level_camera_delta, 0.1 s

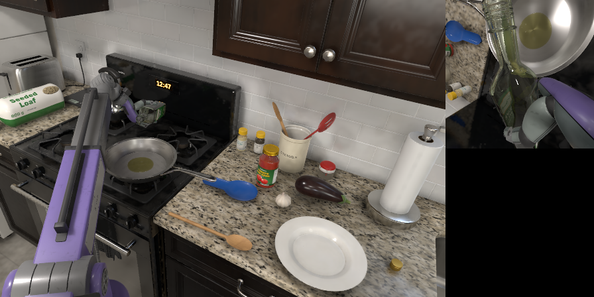R -244 595 1149, 76 21 61, -2 95 -30, 54, tips 16 12 123, 20 81 123, 3 81 123, -12 80 119, -28 72 108. Camera 1683, 3 55 84, 100 -6 0

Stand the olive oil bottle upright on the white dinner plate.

R499494492483500501485t502541486i500475496m501481496r500496500l500497500
